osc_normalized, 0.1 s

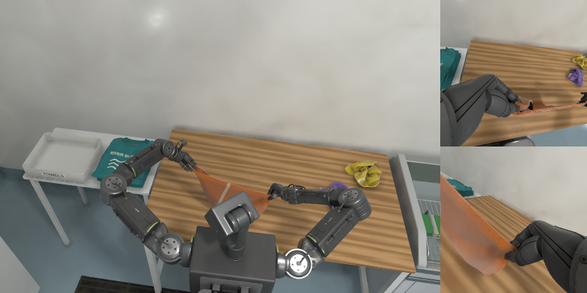R 535 -168 250, 0 38 -93, 98 16 6, 0, tips 13 30 105, 19 42 106, 2 37 105, -10 38 102, -23 73 92. L 552 188 391, -28 -72 -63, -85 -11 51, 0, tips 10 -35 104, 19 -42 105, 4 -43 106, -11 -38 102, -24 -40 92. Base. Camera -517 -1 1651, 69 5 -72, 11 -99 3

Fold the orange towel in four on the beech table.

[-0.004, -0.032, 0.061, -0.050, -0.018, -0.021, 1.00, 0.000, 0.000, 0.000, 0.000, 0.000, 0.000, 0.000, 0.000, 0.000, 0.000, 0.000, 0.000, 0.000, 0.000, 0.000, -0.013, 0.003, -0.053, -0.063, 0.041, 0.024, 1.00, 0.000, 0.000, 0.000, 0.000, 0.000, 0.000, 0.000, 0.000, 0.000, 0.000, 0.000, 0.000, 0.000, 0.000, 0.000, 0.000, 0.000, 0.000]
